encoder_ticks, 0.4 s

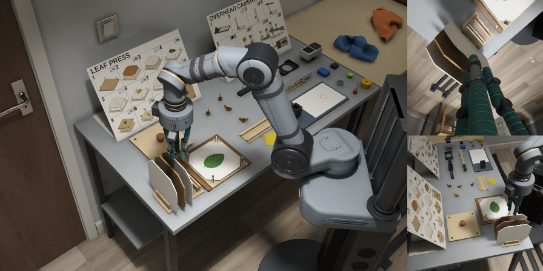R joints -27 39 18 102 -19 70 15, 536 1 1013, 0 0 -100, -73 -68 0, 24. Torso joints 757. Base. Camera 376 953 2057, 6 -70 -71, -100 -9 1
1741,2492,2257,3207,1831,2846,2222,24,757,0,0,2048

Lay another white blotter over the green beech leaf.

1731,2504,2290,3235,1855,2772,2237,24,757,0,0,2048
